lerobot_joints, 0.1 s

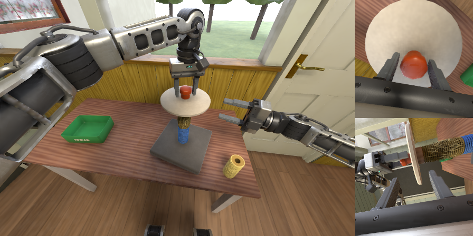R joints 38 67 -56 107 -9 34 -16, 455 -144 327, 36 93 0, 0 0 -100, 60. L joints 97 4 -85 61 -87 99 -109, 518 -3 352, 0 0 -100, -25 97 0, 56. Torso joints 425. Base. Head 3 44. Camera 122 5 601, 71 4 -70, 6 -100 0
{"right_j1.pos": 37.6, "right_j2.pos": 66.8, "right_j3.pos": -55.7, "right_j4.pos": 107.0, "right_j5.pos": -9.0, "right_j6.pos": 33.9, "right_j7.pos": -15.8, "right_grip.pos": 54, "left_j1.pos": 97.0, "left_j2.pos": 4.2, "left_j3.pos": -84.6, "left_j4.pos": 60.6, "left_j5.pos": -86.9, "left_j6.pos": 98.8, "left_j7.pos": -108.7, "left_grip.pos": 51, "t1.pos": 424.6, "forward.pos": 0.0, "left.pos": 0.0, "turn_left.pos": 0.0, "pan.pos": 3.5, "tilt.pos": 44.4}

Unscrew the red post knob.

{"right_j1.pos": 37.6, "right_j2.pos": 66.8, "right_j3.pos": -55.7, "right_j4.pos": 107.0, "right_j5.pos": -9.0, "right_j6.pos": 33.9, "right_j7.pos": -15.8, "right_grip.pos": 54, "left_j1.pos": 96.8, "left_j2.pos": 4.5, "left_j3.pos": -84.2, "left_j4.pos": 60.9, "left_j5.pos": -87.3, "left_j6.pos": 98.9, "left_j7.pos": -136.0, "left_grip.pos": 51, "t1.pos": 424.6, "forward.pos": 0.0, "left.pos": 0.0, "turn_left.pos": 0.0, "pan.pos": 3.6, "tilt.pos": 44.3}
